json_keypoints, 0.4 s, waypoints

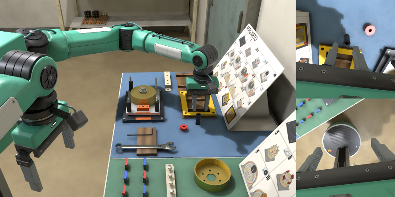R 404 -130 284, 0 0 -100, 0 -100 0, 110. L 616 445 67, 0 0 -100, -95 -31 0, 33. Base. Camera 730 -471 731, -27 78 -57, 95 32 -2
{"right": {"points": [403.9, -129.6, 404.3, 403.6, -64.8, 284.2, 403.6, -194.8, 284.4]}, "left": {"points": [615.3, 445.2, 187.0, 590.5, 436.9, 67.0, 640.7, 453.0, 67.1]}, "base": [0.0, 0.0, 0.000]}

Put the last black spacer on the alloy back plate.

{"right": {"points": [403.8, -129.9, 404.4, 403.5, -65.0, 284.3, 403.5, -195.0, 284.4]}, "left": {"points": [613.6, 442.7, 151.0, 588.7, 434.5, 31.0, 638.9, 450.6, 31.1]}, "base": [0.1, 0.0, 0.000]}
